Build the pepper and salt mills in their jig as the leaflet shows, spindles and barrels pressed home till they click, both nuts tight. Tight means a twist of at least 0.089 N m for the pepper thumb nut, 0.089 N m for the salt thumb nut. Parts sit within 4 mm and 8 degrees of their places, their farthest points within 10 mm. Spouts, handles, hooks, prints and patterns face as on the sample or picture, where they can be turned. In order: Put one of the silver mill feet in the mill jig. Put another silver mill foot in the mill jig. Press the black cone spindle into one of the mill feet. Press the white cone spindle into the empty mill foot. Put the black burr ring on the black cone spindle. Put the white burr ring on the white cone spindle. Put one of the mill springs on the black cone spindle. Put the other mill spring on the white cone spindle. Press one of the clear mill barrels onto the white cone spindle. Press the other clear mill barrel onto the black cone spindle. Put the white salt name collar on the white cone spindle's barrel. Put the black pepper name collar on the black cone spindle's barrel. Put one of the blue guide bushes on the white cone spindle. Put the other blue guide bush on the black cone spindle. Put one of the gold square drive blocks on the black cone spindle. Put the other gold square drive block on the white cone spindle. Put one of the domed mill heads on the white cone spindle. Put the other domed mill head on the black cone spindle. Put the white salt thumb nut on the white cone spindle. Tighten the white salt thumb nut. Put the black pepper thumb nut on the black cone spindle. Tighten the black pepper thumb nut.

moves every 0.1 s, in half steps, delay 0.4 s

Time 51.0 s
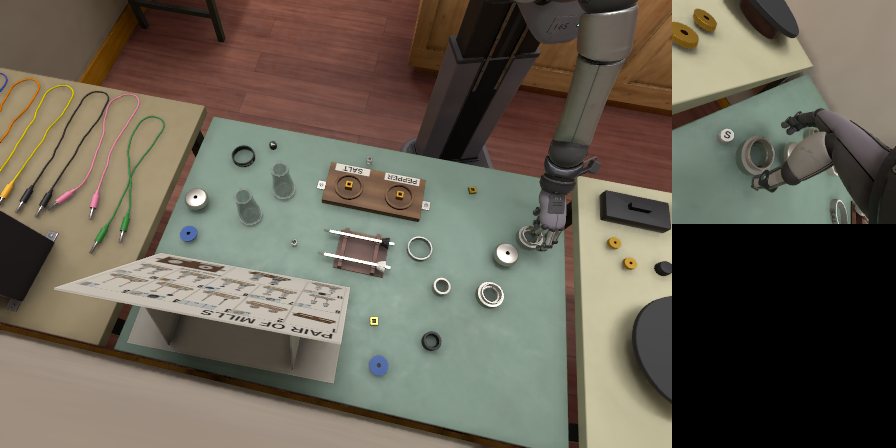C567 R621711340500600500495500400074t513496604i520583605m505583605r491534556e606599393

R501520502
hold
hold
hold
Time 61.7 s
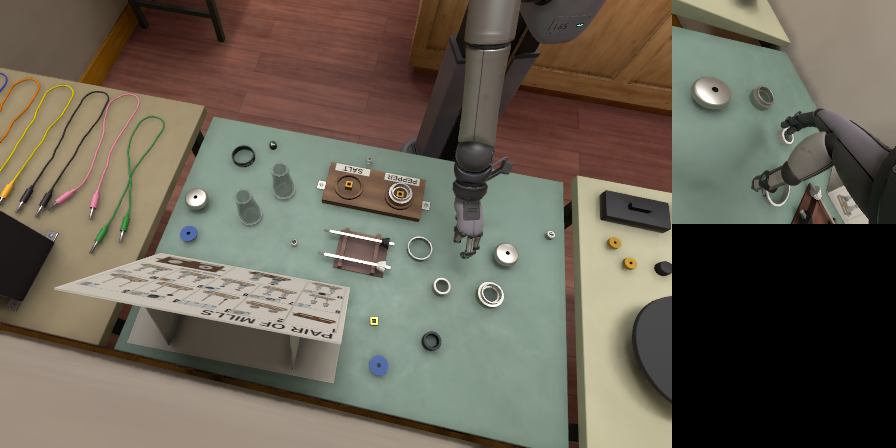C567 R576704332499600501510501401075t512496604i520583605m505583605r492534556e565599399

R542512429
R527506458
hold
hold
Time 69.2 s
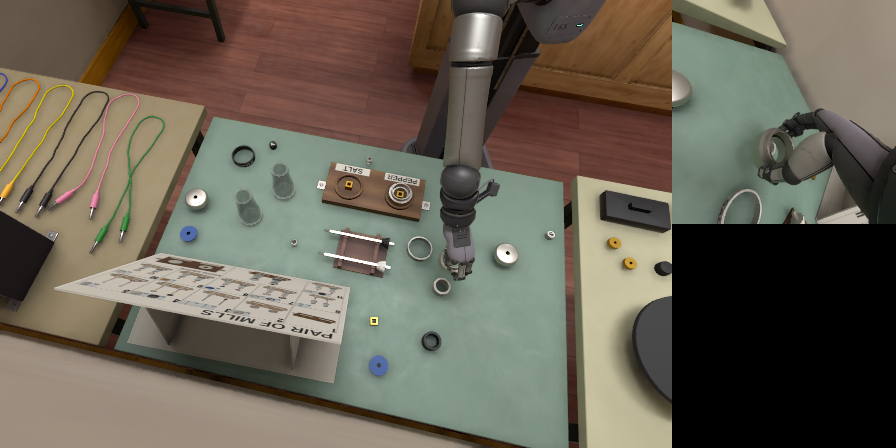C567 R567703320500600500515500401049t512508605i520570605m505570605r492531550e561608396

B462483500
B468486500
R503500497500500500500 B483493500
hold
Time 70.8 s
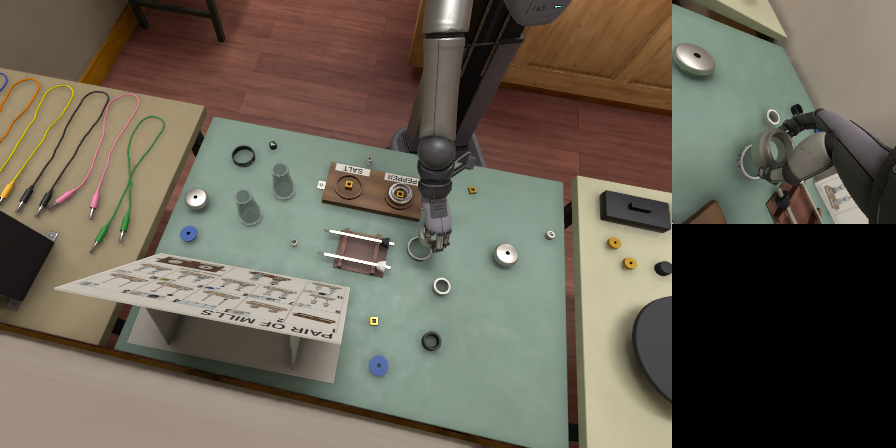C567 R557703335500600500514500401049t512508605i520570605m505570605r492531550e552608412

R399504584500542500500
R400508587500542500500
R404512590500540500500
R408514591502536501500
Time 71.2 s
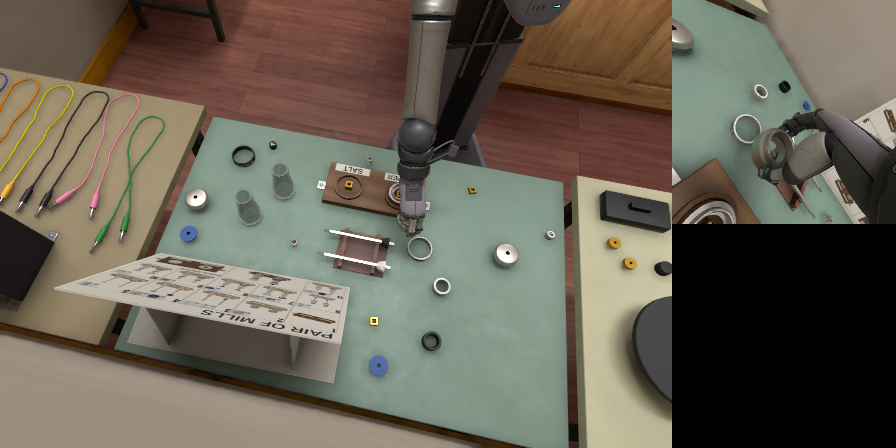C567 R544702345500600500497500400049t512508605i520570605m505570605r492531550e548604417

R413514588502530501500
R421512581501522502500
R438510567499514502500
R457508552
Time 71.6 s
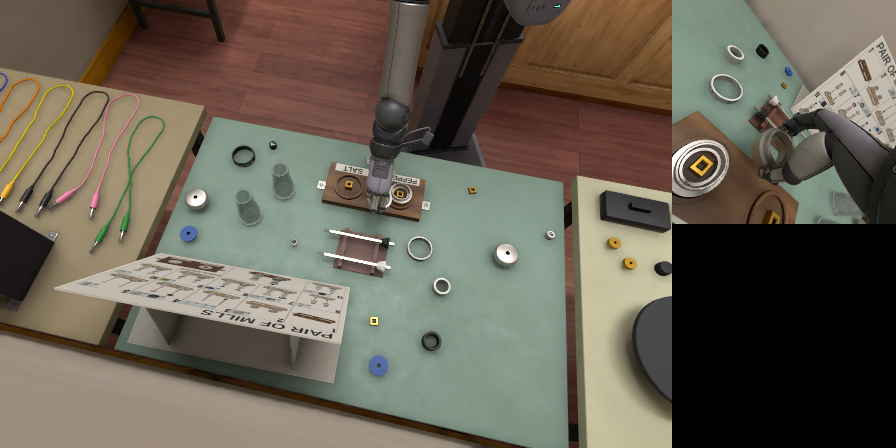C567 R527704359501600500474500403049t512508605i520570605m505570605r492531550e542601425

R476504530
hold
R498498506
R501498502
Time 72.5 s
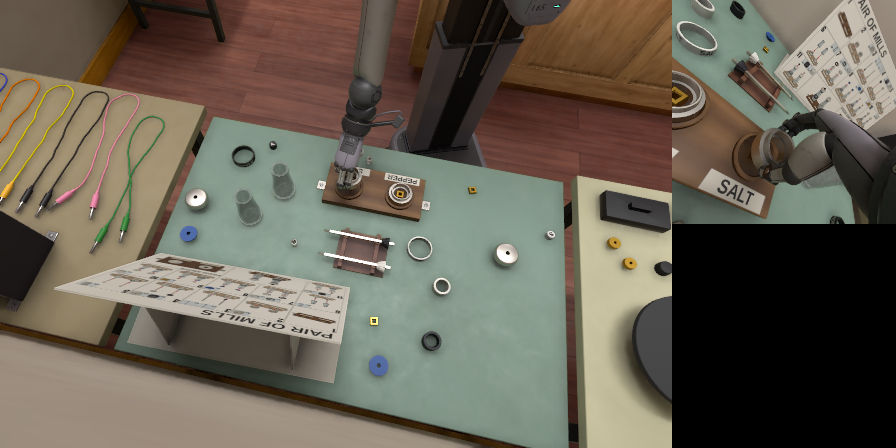C567 R513707374500600500462500408049t512508605i520570605m505570605r492531550e533601436

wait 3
R502508499
R504518499
R504528501
R504528501
R502530501
R502530501
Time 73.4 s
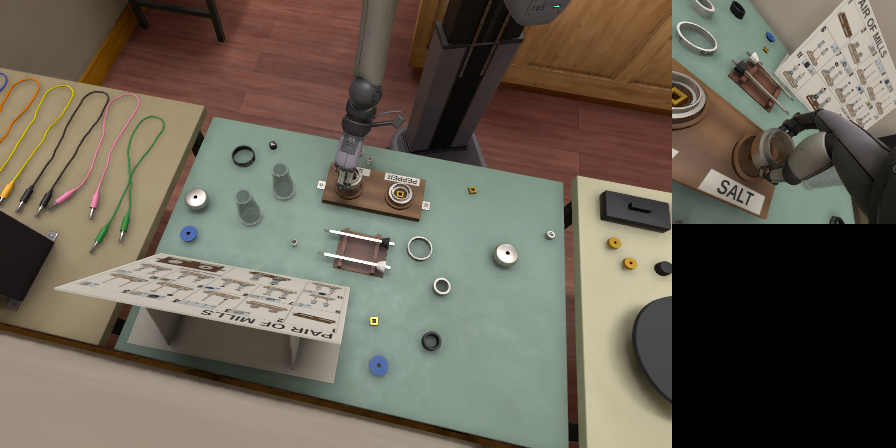C567 R513707373500600500462500408049t512508605i520570605m505570605r492531550e533601436

R502526501
R502522501
hold
R502506501
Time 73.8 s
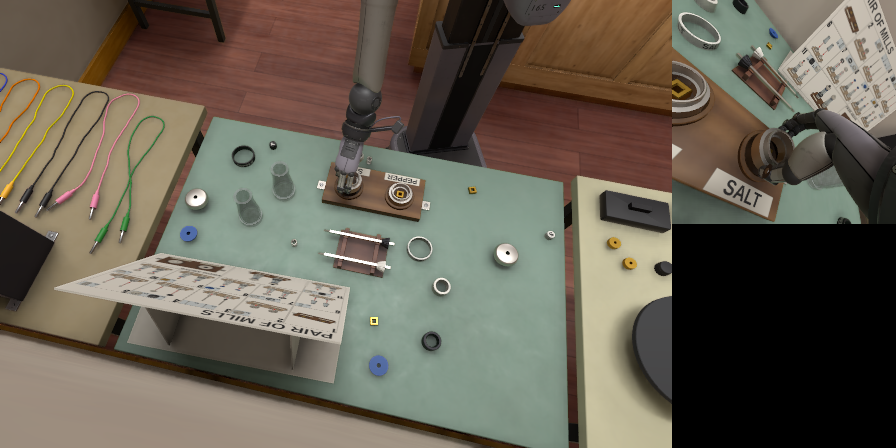C567 R513711373500600500462500408049t512508605i520570605m505570605r492531550e531605434

hold
hold
hold
hold
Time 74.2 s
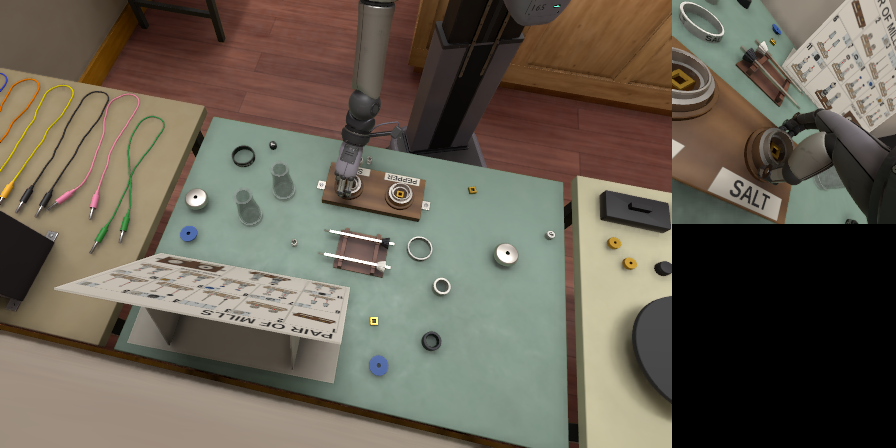C567 R513715373500600500462500408049t512508605i520570605m505570605r492531550e530608433

Rt501516499i499491500m500492499
Rt500505500i500497500m500497500
Rt500499500i500501500m500501500
Rt500498500i500502500m500502500
Rt500497500i500503500m500504500
Rt500497500i500504500m500504500
Rt500490500i500511500m500510500r500501502
Ri499509500r500502503
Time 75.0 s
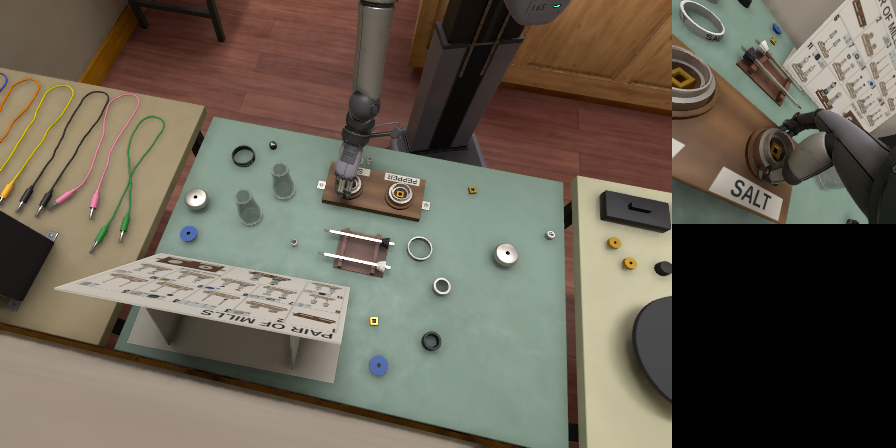C567 R513716373500600500462500408053t512506605i521571605m505571605r492531550e530609433

Rt500494500r500502503
Rr500502503
hold
Rr500501502
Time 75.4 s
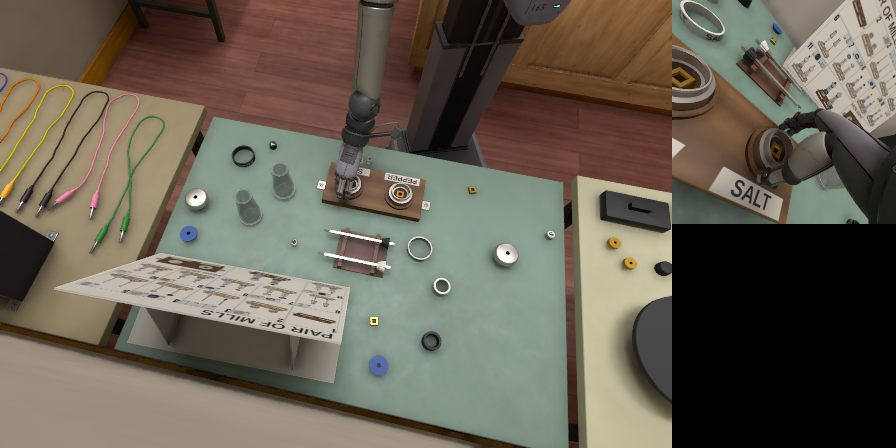C567 R513716373500600500462500408067t512499605i521579606m505579606r492531551e530609433

hold
hold
R502482501
R502462501
R502442501
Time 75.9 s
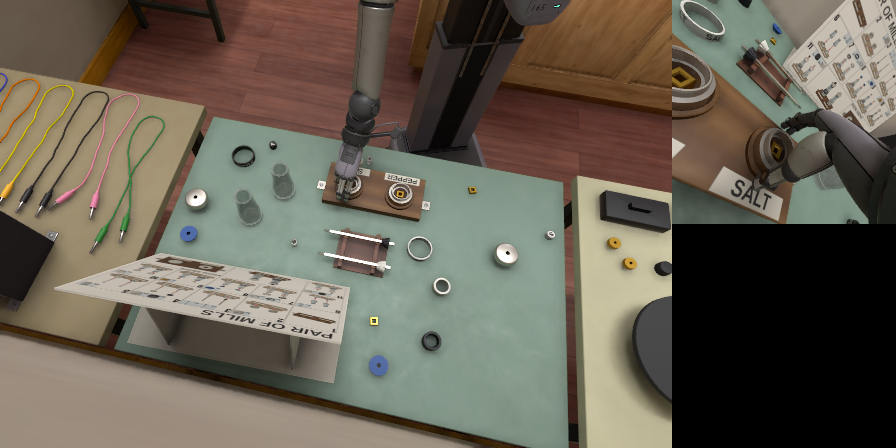C567 R513716373500600500462500408074t512496605i520582605m505583605r492534555e530609433

R504434501
R502448501
hold
R500486500
hold
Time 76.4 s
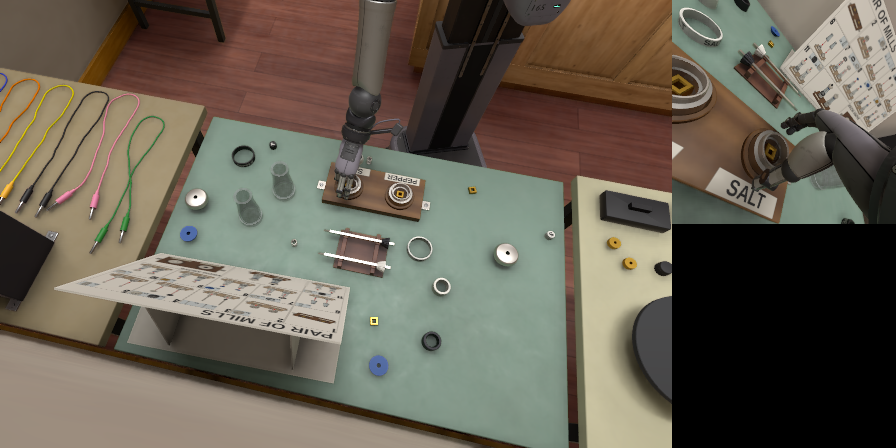C567 R513712373500600500462500408074t512496605i520582605m505583605r492534555e531605434

hold
hold
R504488501
R504480501
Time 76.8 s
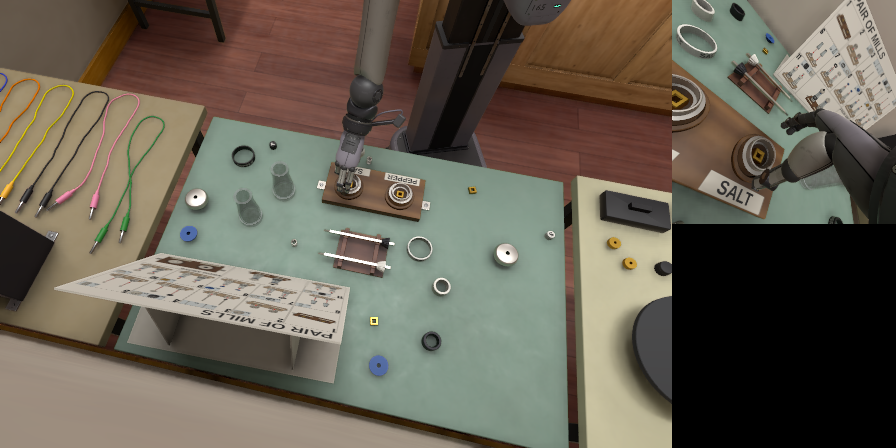C567 R513705373500600500462500408074t512496605i520582605m505583605r492534555e534600436

R502478501
hold
hold
hold
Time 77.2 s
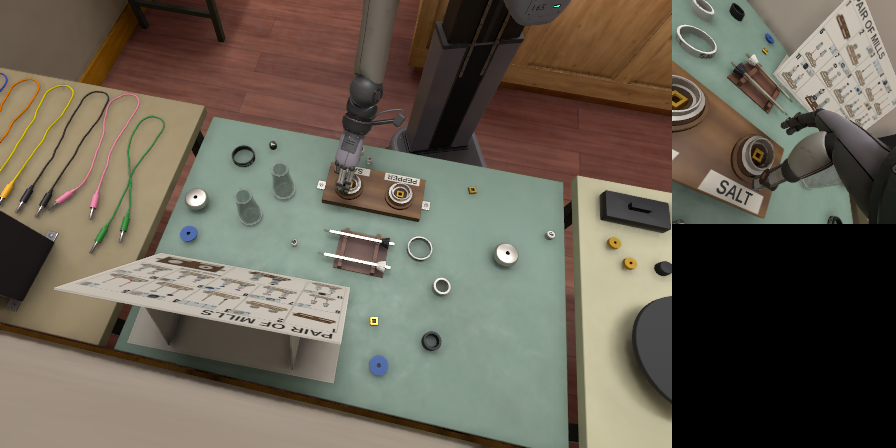C567 R513705374500600500462500408074t512496605i520582605m505583605r492534555e534600436

hold
B504501500
B516502500
B533503500
R505502491 B546504501
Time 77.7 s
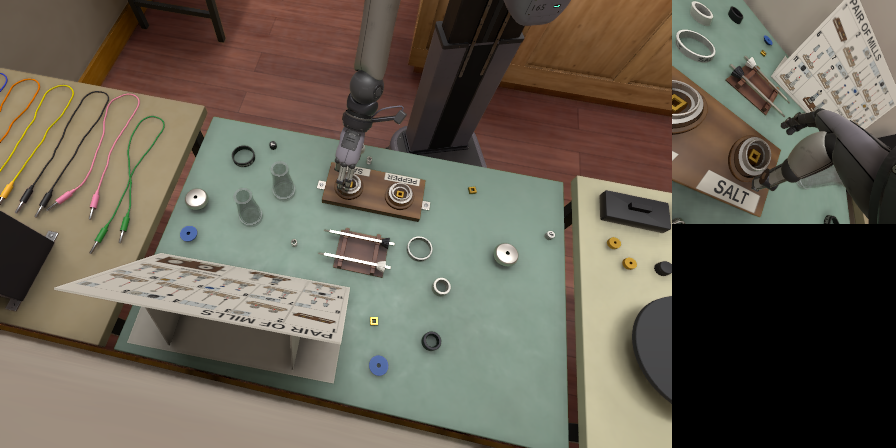C567 R513702374500600500462500408074t512496605i520582605m505583605r492534555e535598437

B551505501
B548505501
B537504500
B520503500
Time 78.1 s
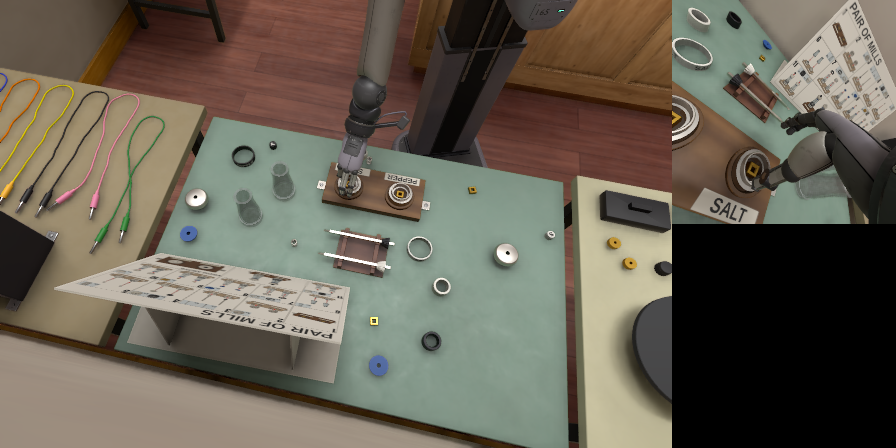C567 R515702366500600499462499408074t512496605i520582605m505583605r492534555e536598430

hold
hold
hold
hold
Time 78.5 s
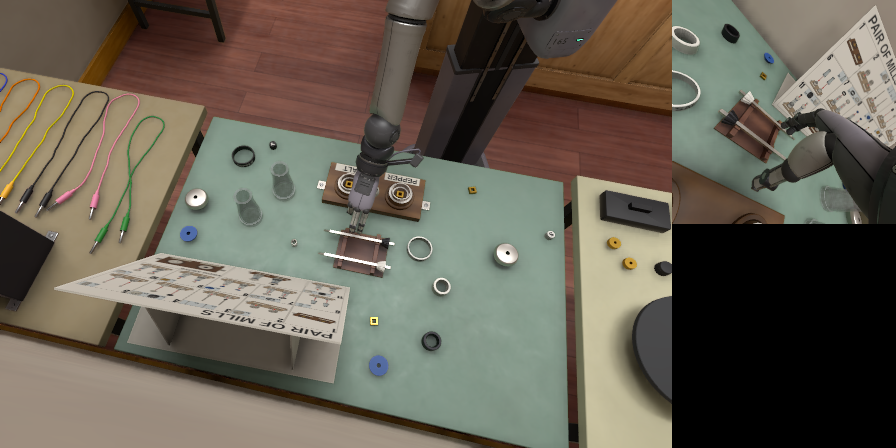C567 R520703346500600500462500407074t512496605i520582605m505583605r492534555e541598411

hold
hold
hold
R501494502
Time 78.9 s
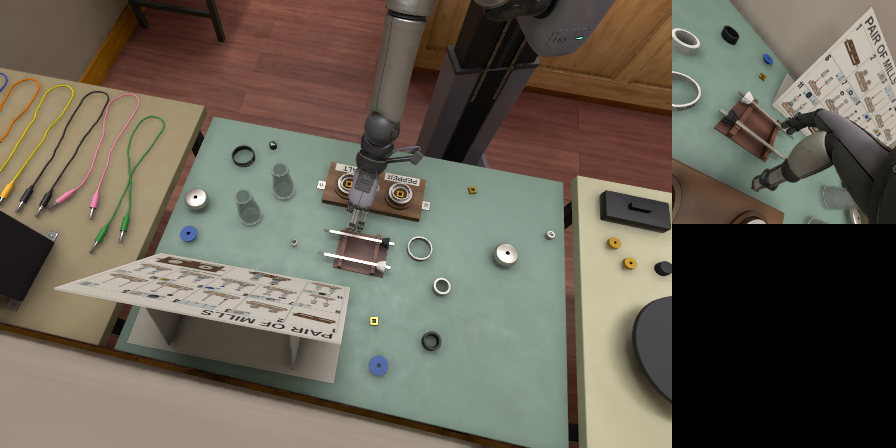C567 R520702348500600499462499408074t512496605i520582605m505583605r492534555e541598410

R502474501t501508500i500491500m500491500
R501446498t501511500i500489500m500488500
R495412494i500489500m500488500
R486388490t500508500i500490500m500488500
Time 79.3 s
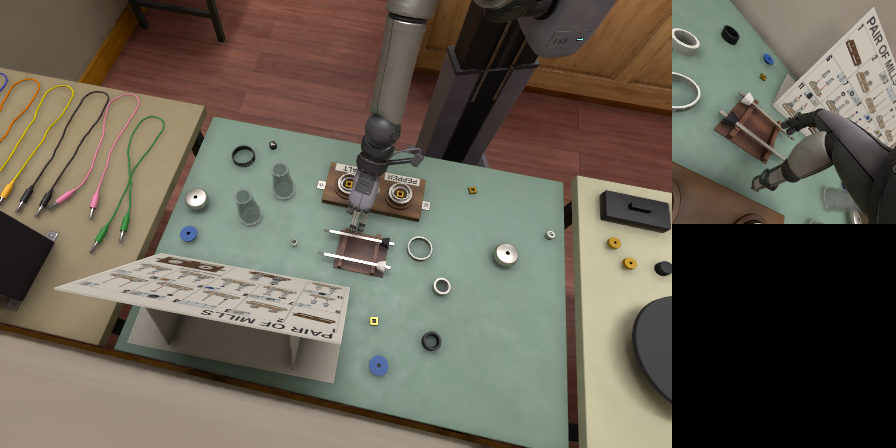C567 R520702347500600500462500407074t512496605i520582605m505583605r492534555e541598410

R473384479t500509500i500489500m500488500
R458396466500498500500t500509500i500489500m500488500
R445424454500496500500t500509500i500494500m500494500
R437456447500492500500i500497500m500498500
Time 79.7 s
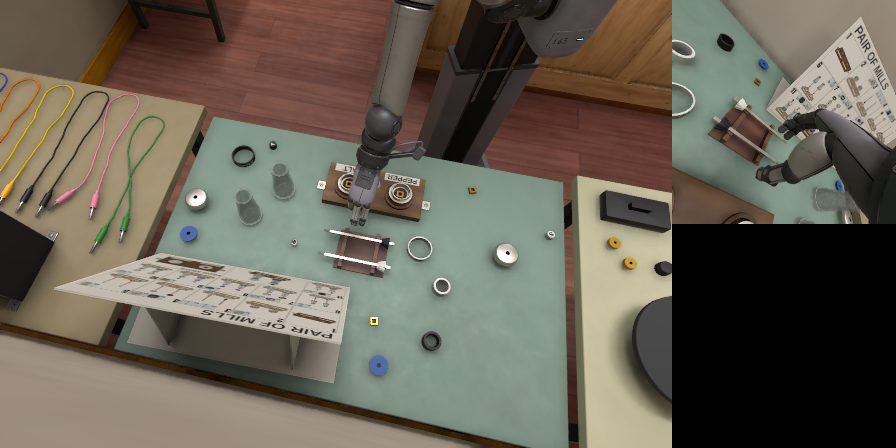C567 R519694346500600500462500407052t513506605i520571606m505571606r492534555e544594412

R435492445500488500500t500504499i500495499m500496499r500500499
R440524448500488500500t500503500i500497500m500499500r501500500
R457554462500486500500t500506499i500497499m500497499r500500499
R478576477500486500500t501513497i500495499m500495498r500500498
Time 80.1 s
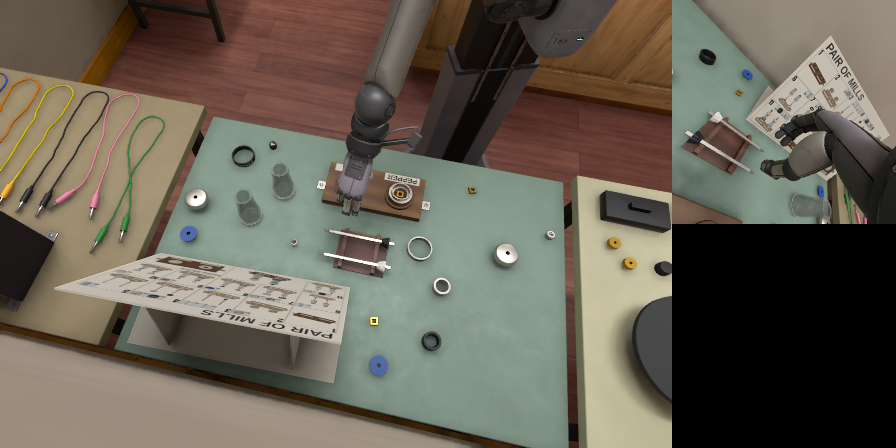C567 R512678341500600500463500407031t513516605i520560606m505559606r492534555e548588414

R507594496500486500500t500501500i500501500m500501500r499500500
R533604514499486502500m500502501r500500501
R555602531t499495501i500503501
R567592539500492500500
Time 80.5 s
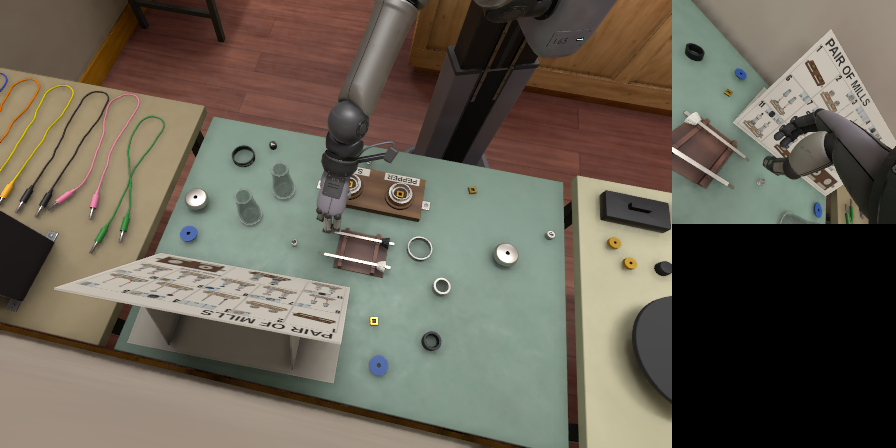C567 R503682333500600500470500405022t513522604i520556605m505556605r492534555e542597410

R564572538
R551550532
R532528520
R517512512
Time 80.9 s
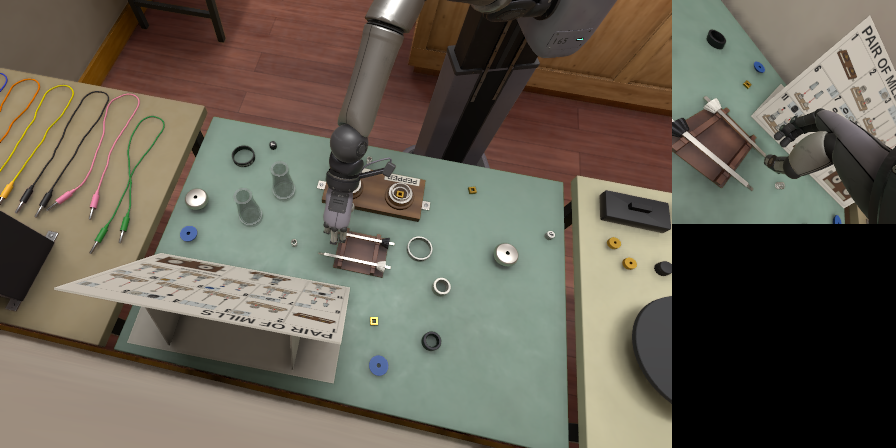C567 R508699335500600500477500403022t513522604i520557605m505557605r492534555e536606409

hold
hold
hold
hold
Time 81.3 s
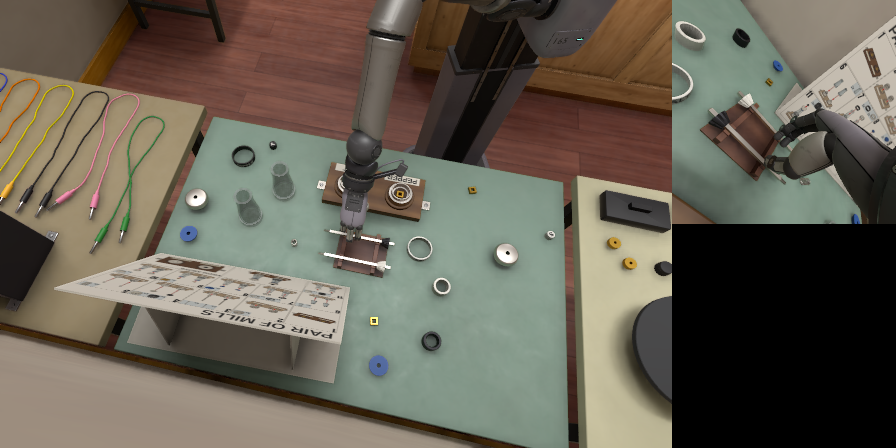C567 R515707339500600500478500402023t513522604i520557606m505557605r492534555e535608410

R502518501
R502536501
R502552501
R502552501
R502544501
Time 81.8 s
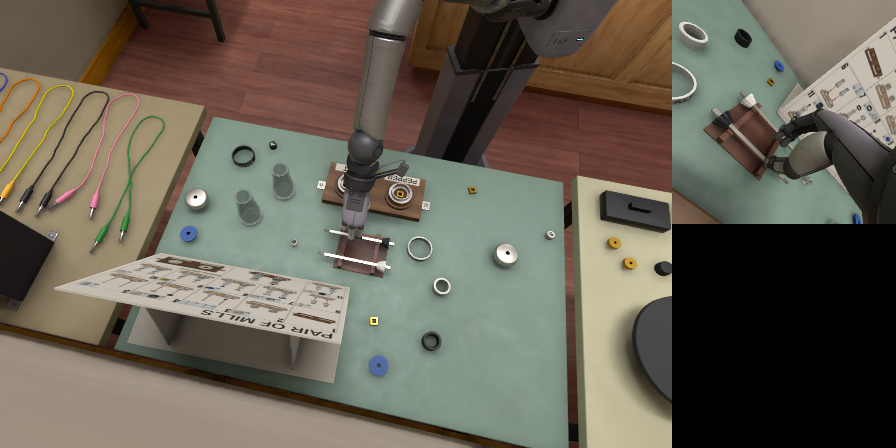C567 R516707340500600500478501402023t513522604i520557606m505557605r492534555e535608410

R502532501
R502518501498500501500
hold
hold
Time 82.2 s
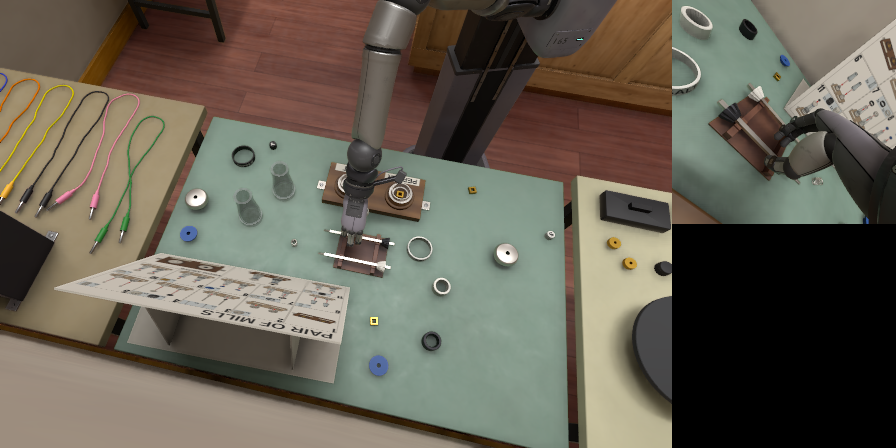C567 R516715340500600501478501402023t513522604i520557606m505557605r492534555e533613409

hold
hold
Rt500505500i500494500m500495500
hold
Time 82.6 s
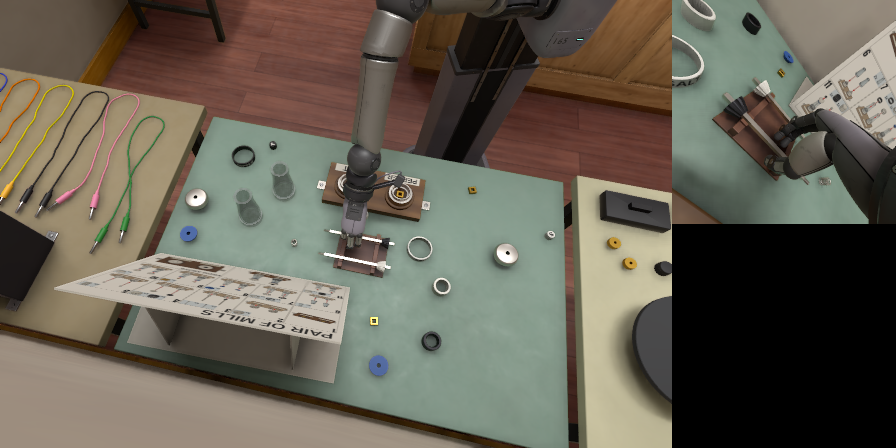C567 R516718340500600500478500402023t513522604i520557606m505557605r492534555e532617408

Ri500494500m500494500
Rt500504500i500494500m500494500
Rt500504500i500494500m500495500
Ri500493499m500494499
Rt500504500i500493499m500494499
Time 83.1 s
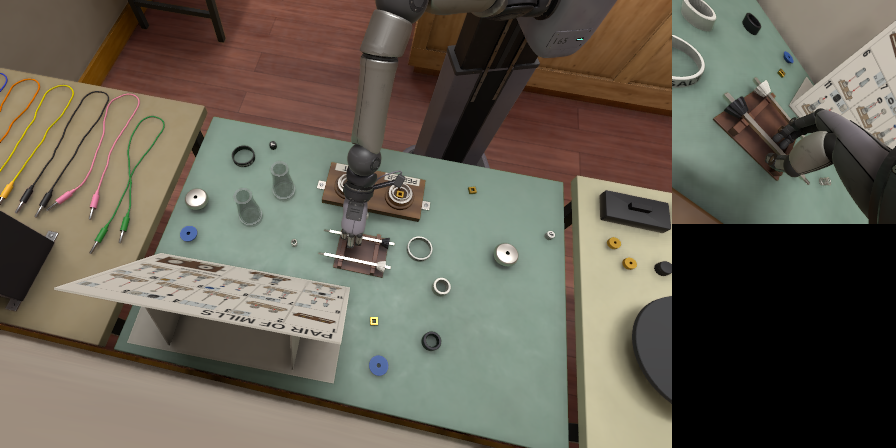C567 R516718340500600500478500402014t513526604i520552606m505553605r492534555e532617409

Rt500504500i500498499m500495499
Rt500502499i499498499m500499499
Rt501509497i498495498m500497498r500500499
Rt501515494i498491497m499494496r500500497
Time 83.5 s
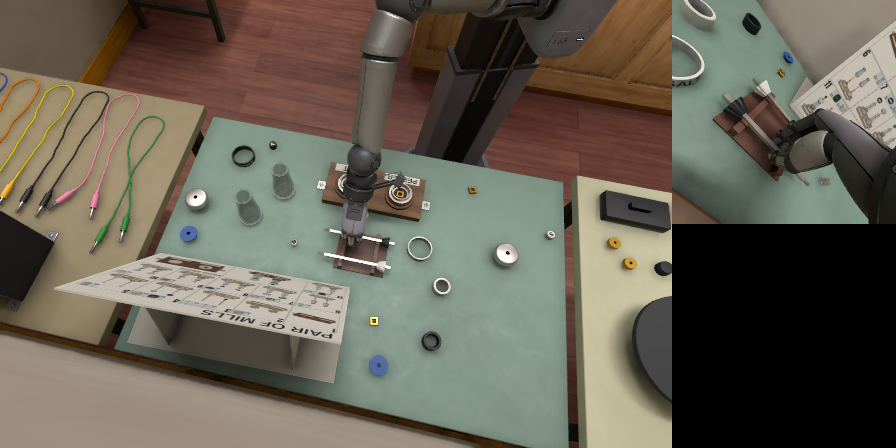C567 R516718340500600500478500402004t513529604i520546606m505547605r492534555e532617409

Rt502516494i498490496m499492496
Rm499491496
Rm500492496r500500498
Rr500500498
Rr500500498
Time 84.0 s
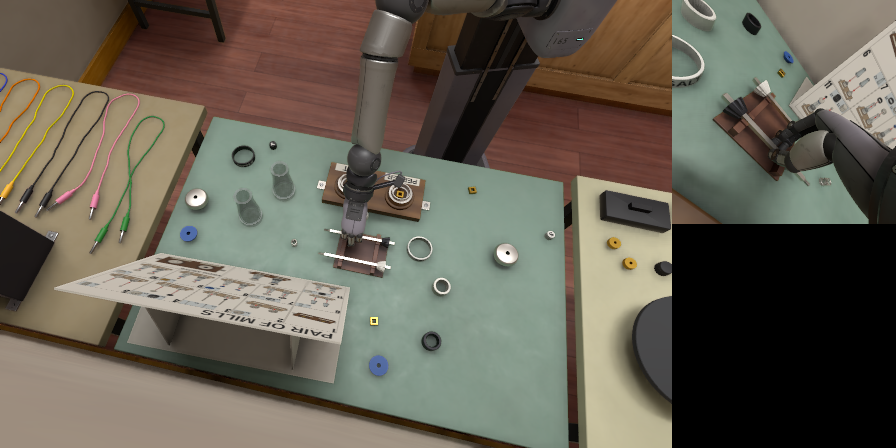C567 R516718340500600500478500402001t513531604i520545606m505546605r492534554e532617409

hold
Rr500500498
Rr500498500
Rr500498500
hold
Rr500498500
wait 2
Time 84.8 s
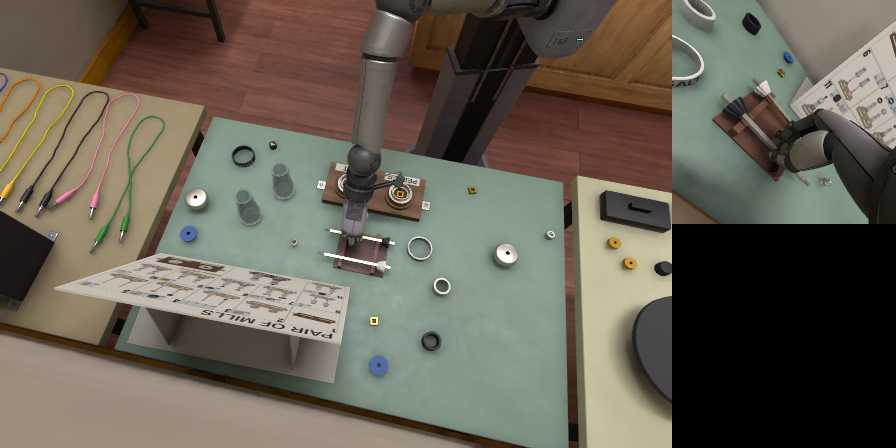C567 R516718339500600500478500402001t513531604i520545605m506545605r492532550e532617409

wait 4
Rt500505499i499497499m499498499r500503505
Rt501511497i498494498m499495498r500503503
Rt501517493i498491496m499492496r500502501
Rr500500497
Ri498490496m499491496r500500498
Rt501516494r500500498
Rr500500498
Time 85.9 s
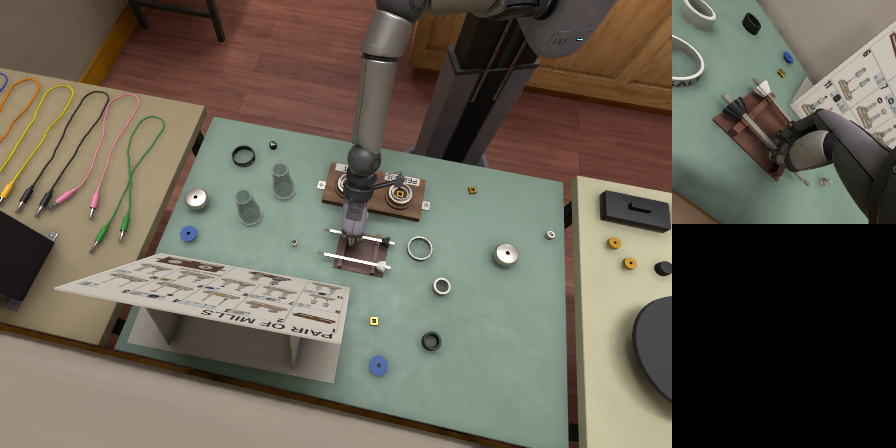C567 R516718340500600500478500402002t513531604i520545606m505546605r492533553e532617409

hold
Rr500498500
hold
hold
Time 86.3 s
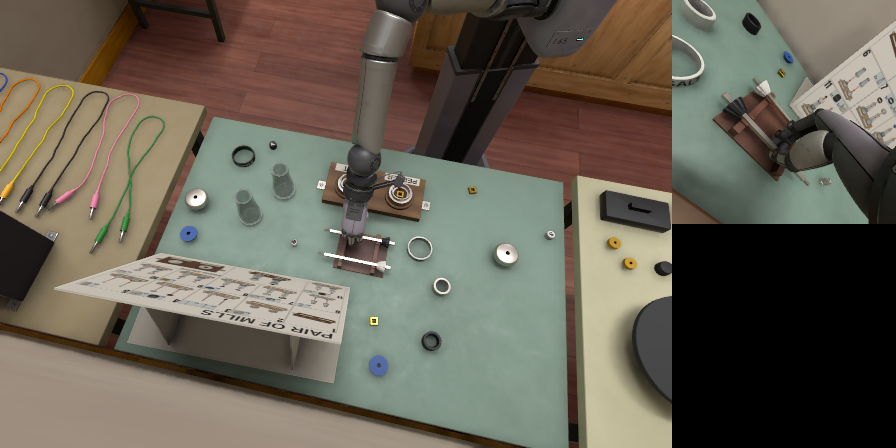C567 R516718340500600500478500402001t513532604i521545606m506545605r492533551e532617409

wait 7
R502474501501500502500
R504450501503500505500
R508430502505500518500
R511426505506500529500
R507444504505500526500
R503466503503500518500
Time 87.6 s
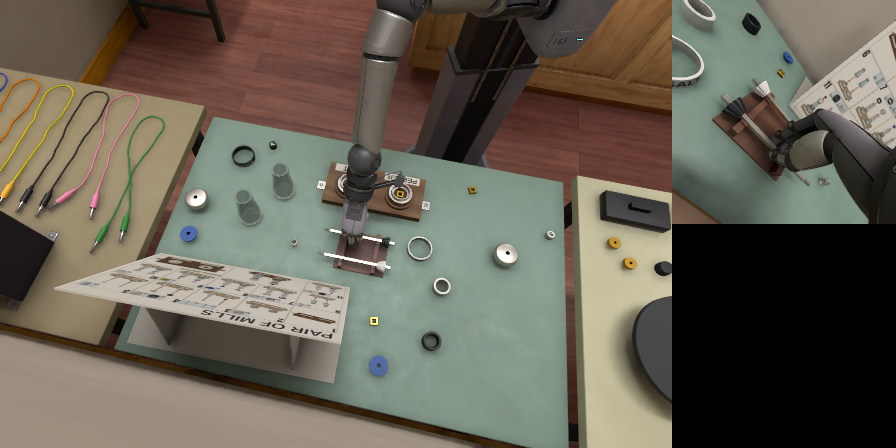C567 R516717340500600500478500402001t513532604i521545606m505545605r492531550e532617408

hold
R499496502
hold
hold
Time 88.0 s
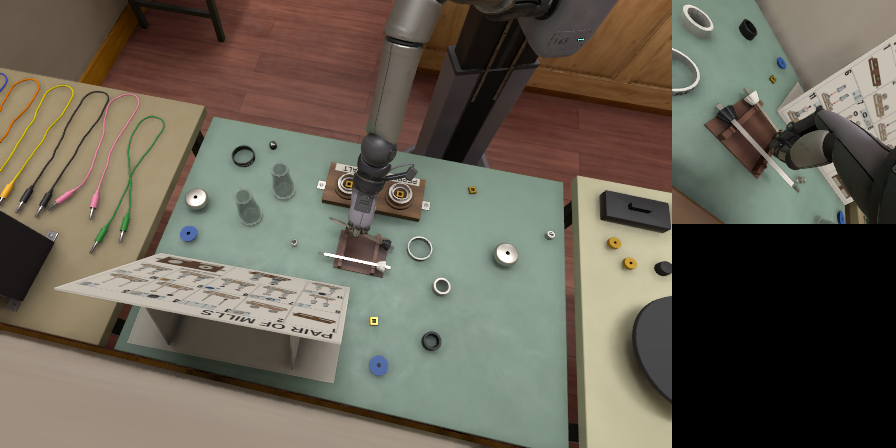C567 R517707340487599503478500402000t513538603i520541604m505541604r492531550e541605404

hold
R504498501499506498500t500490502i500509501m500510502r500502504
R503500503498512493500t500484502i500514501m500516501
R505500504497518491500i500513501m500515501
R505500504497518489500i500509501r500501502
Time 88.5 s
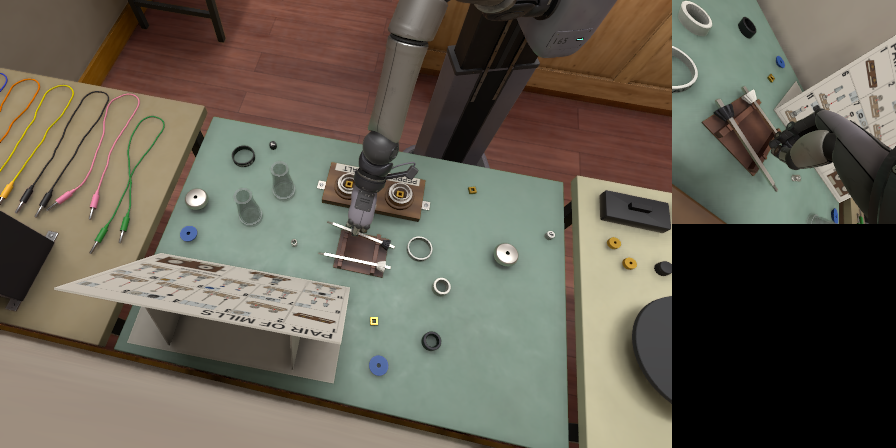C567 R517706340485599503478500402000t513538603i520541604m505541604r492531550e543603403

R505500504497520489500i500504500r500501502
R505500504497518489500i500502500
R503500503498514493500
hold
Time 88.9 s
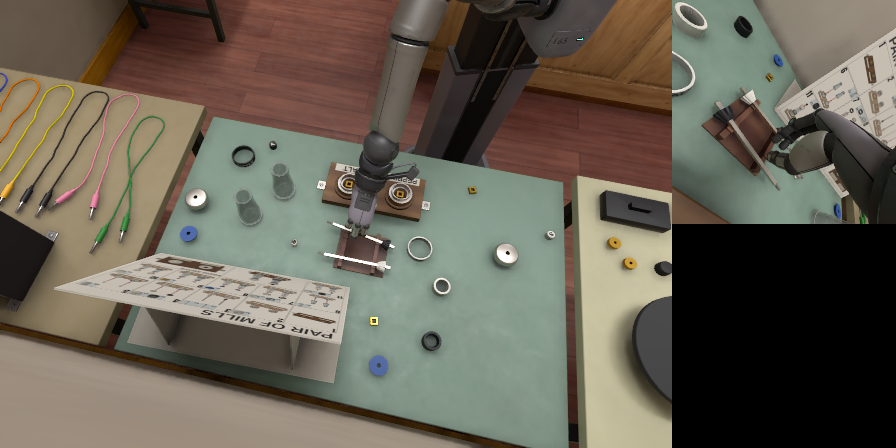C567 R517707340488599503474500404015t513525604i520553605m505554605r492533554e543603403

hold
hold
R501518502
R499536502
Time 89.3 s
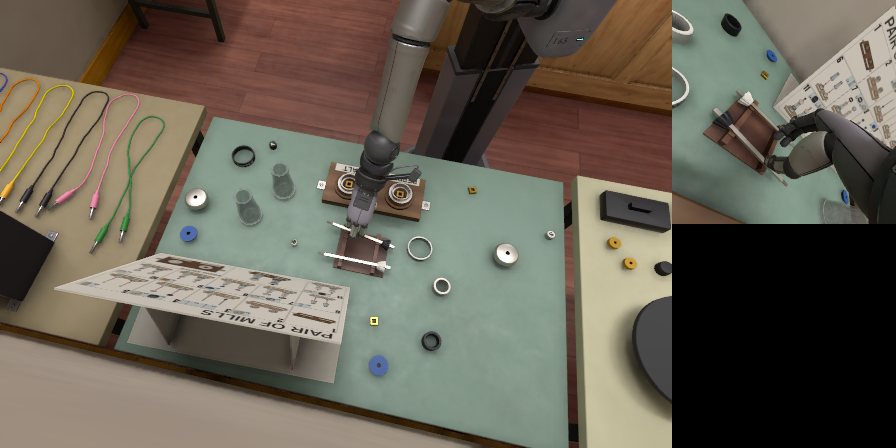C567 R518707341495600502464500407023t513522605i520557605m505557605r492534556e543602402

R499550502
R498550499
R499542502
R499532502
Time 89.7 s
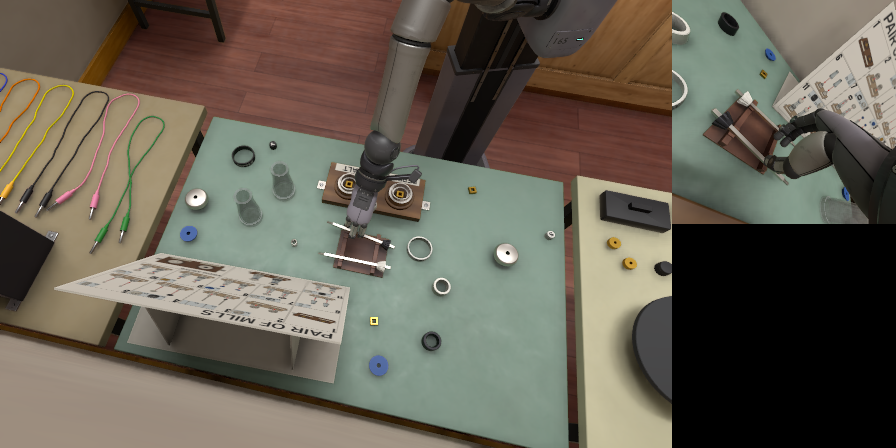C567 R518707341495600502463500407023t513522605i520557605m505557605r492534556e544603402

R501518502
hold
R502502501
hold
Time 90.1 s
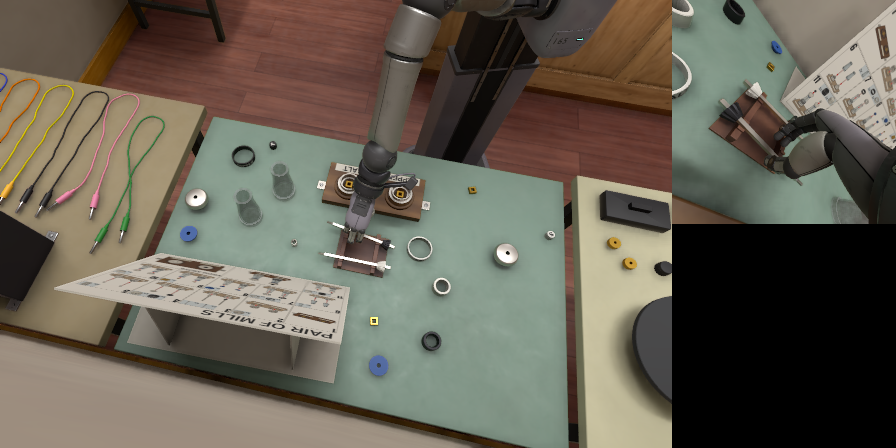C567 R517715341495600502463500407023t513522605i520557605m505557605r492534556e541609400

hold
hold
Rt500506500i500494500m500496500
hold
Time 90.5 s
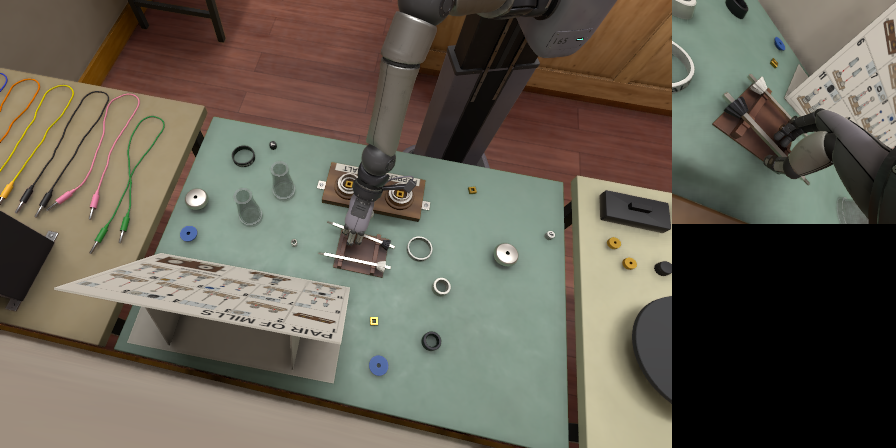C567 R517718341495600502463500407023t513522605i520557605m505557605r492534556e540611400

Ri500494500m500496500
Rt500505500i500494500m500495500
Rt500504500i500494500
Rt500504500i500494500m500495500
Rt500505500i500494499m500495500
Rt499500500i499499499m500495500
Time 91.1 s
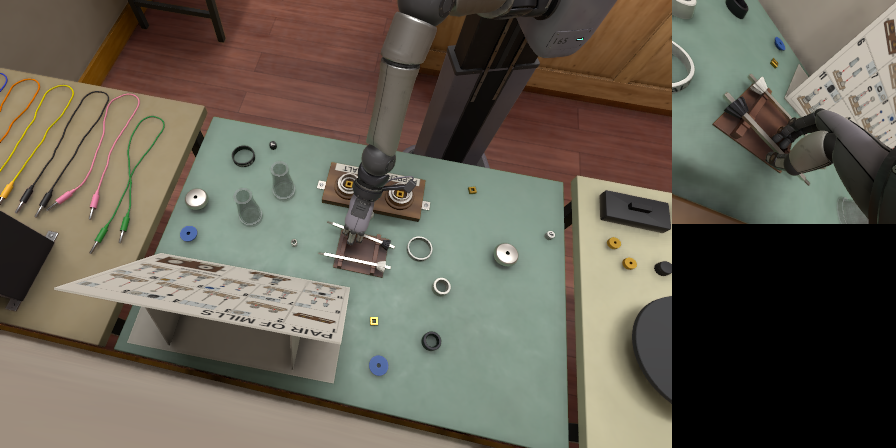C567 R517718341495600502463500407013t513527605i520551606m505554605r492534556e540611400

Rm500495500
Rt500502499i499498499m500499500
Rt501511497i499495499m500498499r500500499
Rt502517495i499492498m500496497r500500497
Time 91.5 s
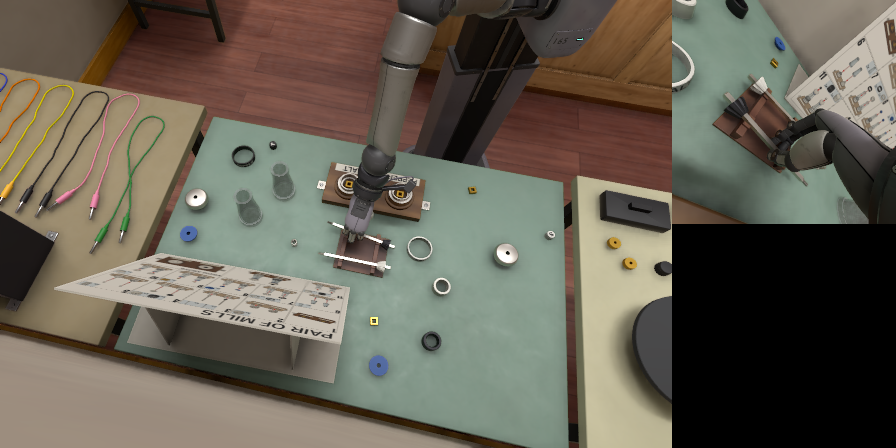C567 R517718341495600502463500407004t513530605i521546606m505548605r492534556e540611400

Rt502520492i498490496m500493495
Rt502518493i497489496m499492495
Rr500500498
Rr500500498
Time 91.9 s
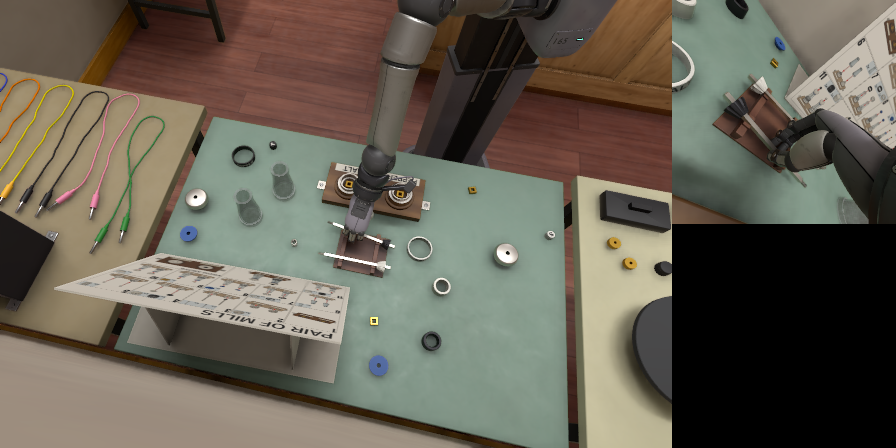C567 R517718341495600502463500407003t513530605i520546606m505546606r492534556e540611400

Ri498489495r500500498
hold
Rr500500498
hold
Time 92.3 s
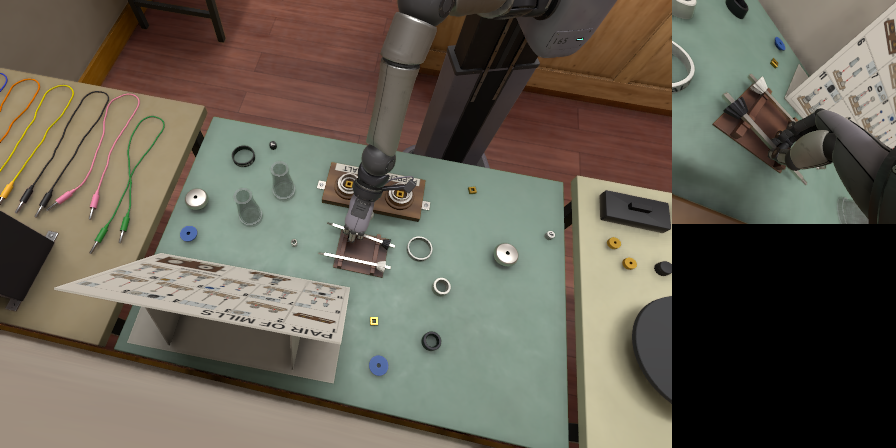C567 R517718341495600502463500407001t513532605i519545606m505546605r492534553e540611400

Rr500498500
Ri498492497r500498500
hold
Rr500498500
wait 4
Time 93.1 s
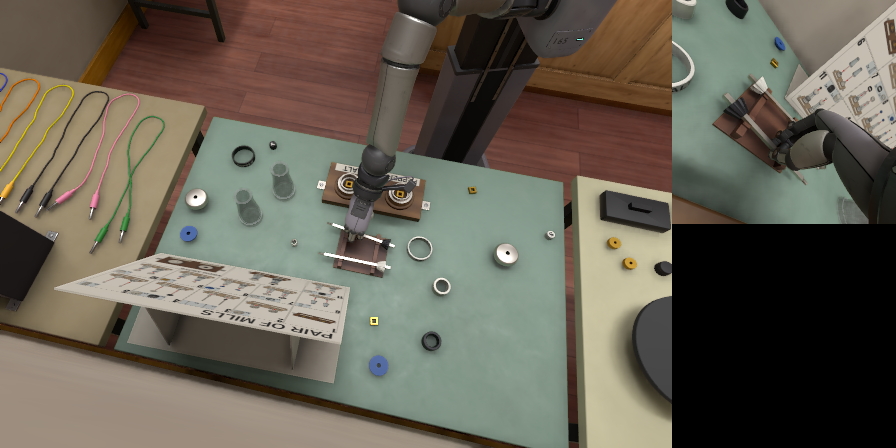C567 R517718341495600502463500407001t513532605i520545606m504546605r492532550e540611400

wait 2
R502472501501500502500
R504448501502500507500
R505426504506498521500
R508426507509498532500
R505442506508498530500
hold
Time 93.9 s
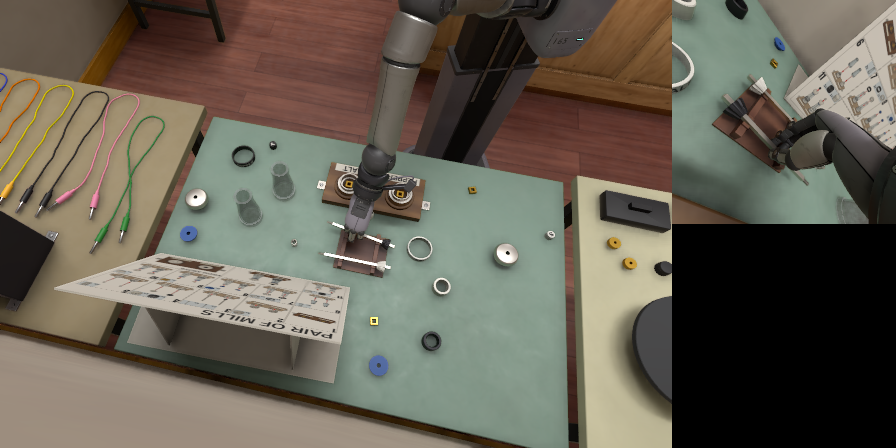C567 R517716341495600502463500407001t513532605i520546606m504546605r492531550e540611400

hold
hold
hold
hold
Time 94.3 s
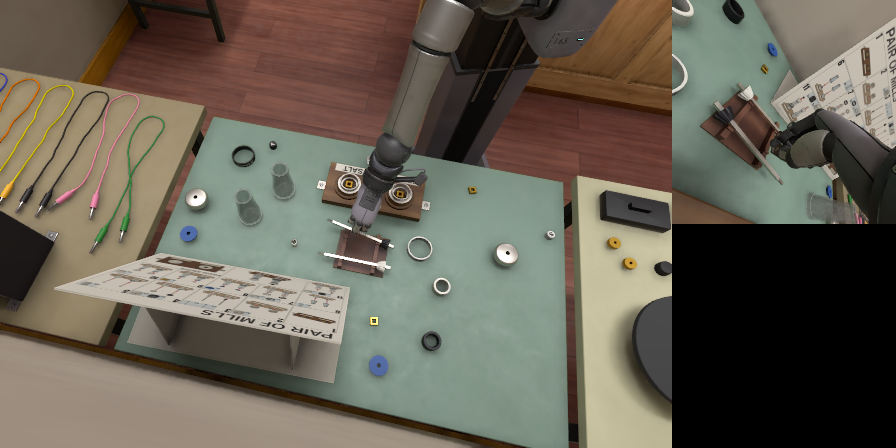C567 R518706342481598506464499407000t514538603i519544605m504541602r492531550e551600396

R504502499498500493500t500503499i499498499m501504502r500502503
R506508500496502486500t499484502i501513501m501515503r500503505
R507514498492502479500t499483502i502514501m501515503
R509516497491502476500i501511499
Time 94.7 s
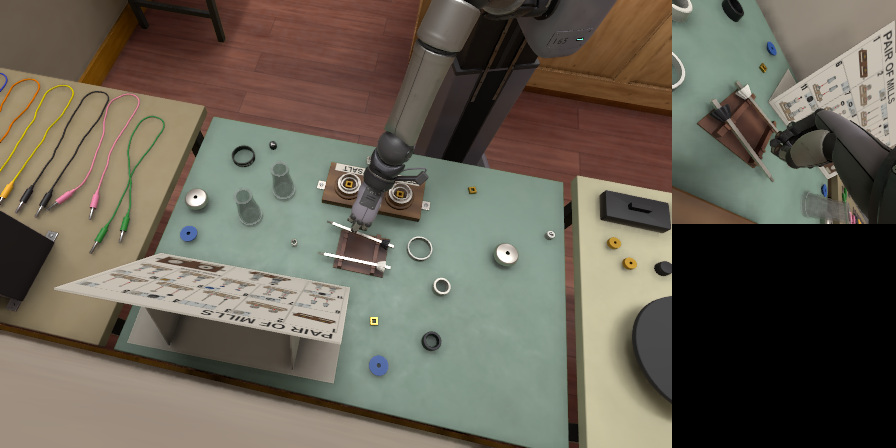C567 R517705342479598506464499407000t514539603i519544605m504541602r492531550e554599394

R509516497491502476500i500504499
R511516497491502476500
R511516497491502476500
R511518497491502476500
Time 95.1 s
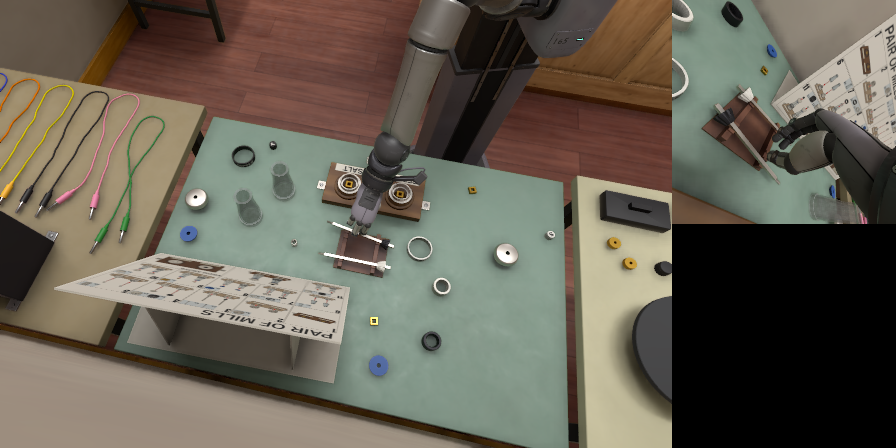C567 R518707341487599504463499407016t513526605i521555606m505554605r492533555e550600397

R509520497492502477500
R509520497493502481500
R509526497496502486500
R507532498
